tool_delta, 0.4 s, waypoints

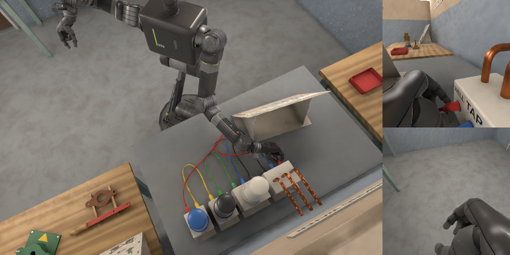R -659 880 874, 16 82 -55, -95 28 14, 16, tips 15 25 124, 15 69 126, 7 44 74, -10 40 66, -22 39 60. L 376 1205 349, 51 71 -48, -85 33 -42, 3, tips 12 -35 123, 16 -61 125, 7 -45 63, -10 -42 56, -22 -42 51. Base. Camera 2089, -6 91 41, 100 6 0

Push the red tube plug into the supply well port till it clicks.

R500500500500500500501t500500500i500500500m500500500l500500500 L499499499500500500505t500505500i500494500m500500501r500500500l501500500 B500500500
